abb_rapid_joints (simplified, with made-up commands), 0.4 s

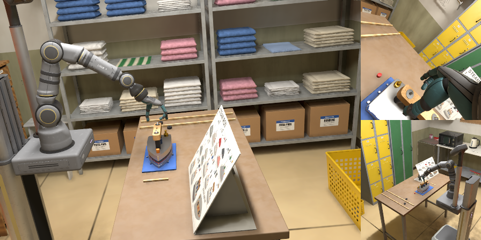R joints -12 8 -6 118 -12 18 17, 505 52 169, 0 0 -100, 100 -1 0, 58, tips 14 -1 105, 15 83 105, 3 57 99. Torso joints 577. Base. Camera 641 -1437 728, -2 93 -36, 100 -1 -9
MoveAbsJ [-12.2,8.2,-5.9,117.9,-11.7,17.5,17.1], v10, fine, tool0;
g_MoveTo 57.7;
Set_thumb [14.2,-0.6,104.8];
Set_index [15.1,82.7,105.1];
Set_middle [3.5,56.8,99.1];
Set_torso [577.3];
Set_base [0.0,0.0,0.0];

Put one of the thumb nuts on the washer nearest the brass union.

g_MoveTo 80.6;
Set_thumb [13.0,-10.5,103.7];
Set_index [19.7,88.7,104.3];
Set_middle [4.9,90.0,104.9];
Set_base [-0.1,-0.1,0.0];
